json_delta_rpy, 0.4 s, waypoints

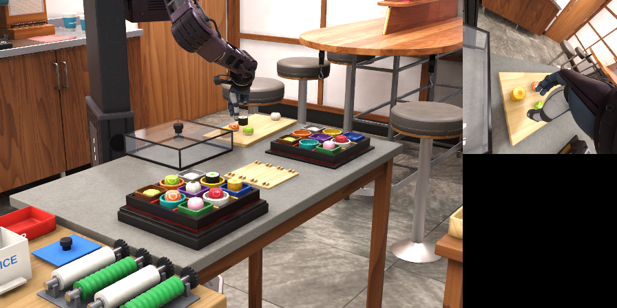R 240 -216 89, 0 0 -100, 24 97 0, 38, tips 12 14 105, 20 65 105, 6 65 105, -8 34 56, -17 33 50. Base. Camera -461 -1998 607, 34 88 -32, 93 -36 -1

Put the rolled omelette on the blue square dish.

{"arm": {"position": {"x": -22.2, "y": 23.3, "z": -21.6}, "rotation": {"roll": 0.4, "pitch": 0.1, "yaw": 6.1}, "thumb": {"thumb_x": 0.1, "thumb_y": -0.1, "thumb_z": 0.0}, "index": {"index_x": 0.0, "index_y": -0.8, "index_z": 0.0}, "middle": {"middle_x": -0.1, "middle_y": -0.7, "middle_z": 0.0}, "ring": {"ring_x": 0.0, "ring_y": 0.1, "ring_z": -0.7}, "little": {"little_x": 0.2, "little_y": 0.0, "little_z": 0.0}}, "base": {"forward": 0.0, "left": 0.1, "turn_left": 0.0}}
